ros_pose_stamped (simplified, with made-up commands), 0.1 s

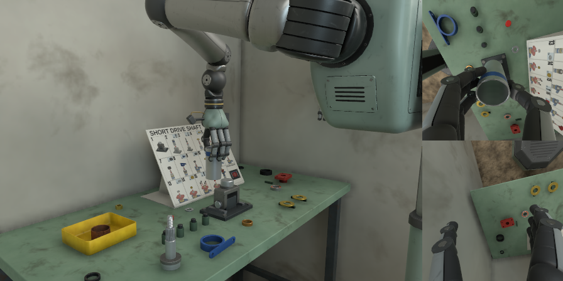R 435 -538 306, 0 0 -100, 0 100 0, 126, tips 0 -75 145, 23 74 147, 0 74 147, -23 74 147. L 522 49 209, -1 0 -100, 98 -20 -1, 44, tips 0 32 144, 23 -20 146, 0 -30 146, -23 -19 146. Base. Camera -249 747 423, 74 -66 -16, -66 -75 0
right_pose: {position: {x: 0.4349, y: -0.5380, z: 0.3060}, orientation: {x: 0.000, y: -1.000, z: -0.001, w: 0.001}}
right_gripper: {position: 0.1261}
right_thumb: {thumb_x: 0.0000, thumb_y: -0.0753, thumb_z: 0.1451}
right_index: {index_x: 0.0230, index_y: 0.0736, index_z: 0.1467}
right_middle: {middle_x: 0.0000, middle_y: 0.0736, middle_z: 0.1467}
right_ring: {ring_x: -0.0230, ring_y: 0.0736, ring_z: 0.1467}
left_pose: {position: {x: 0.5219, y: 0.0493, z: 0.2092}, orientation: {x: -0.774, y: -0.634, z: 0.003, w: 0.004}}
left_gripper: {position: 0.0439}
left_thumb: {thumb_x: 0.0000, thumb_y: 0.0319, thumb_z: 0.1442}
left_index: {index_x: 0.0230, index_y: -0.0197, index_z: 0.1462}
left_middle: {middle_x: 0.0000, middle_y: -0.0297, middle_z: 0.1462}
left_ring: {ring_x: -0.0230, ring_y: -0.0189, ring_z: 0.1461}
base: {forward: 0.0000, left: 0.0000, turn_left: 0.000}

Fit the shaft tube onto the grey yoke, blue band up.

right_pose: {position: {x: 0.4348, y: -0.5382, z: 0.3062}, orientation: {x: 0.000, y: -1.000, z: 0.000, w: 0.001}}
left_pose: {position: {x: 0.5304, y: 0.0037, z: 0.2177}, orientation: {x: -0.757, y: -0.653, z: 0.002, w: 0.001}}
left_gripper: {position: 0.0294}
left_thumb: {thumb_x: 0.0000, thumb_y: -0.0004, thumb_z: 0.1317}
left_index: {index_x: 0.0230, index_y: -0.0020, index_z: 0.1400}
left_middle: {middle_x: 0.0000, middle_y: -0.0107, middle_z: 0.1412}
left_ring: {ring_x: -0.0230, ring_y: -0.0018, ring_z: 0.1398}
